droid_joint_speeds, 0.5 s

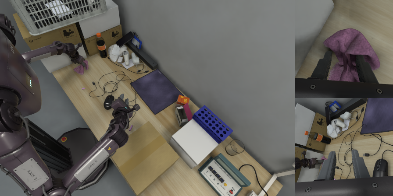R joints 4 44 -21 107 -47 2 -95, 473 -81 276, 38 82 -43, 40 -56 -72, 28. L joints -22 17 29 85 -30 -56 44, 309 510 27, 14 21 -97, 59 -80 -9, 43. Torso joints 876. Base. Camera 360 -566 1080, 24 46 -85, 91 -42 3

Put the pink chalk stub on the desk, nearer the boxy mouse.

[0.00, 0.00, 0.00, 0.00, 0.00, 0.00, 0.00, 0.75, -0.02, -0.14, 0.25, 0.33, -0.38, -0.27, 0.07, 0.64, 0.000, 0.000, 0.000, 0.000]
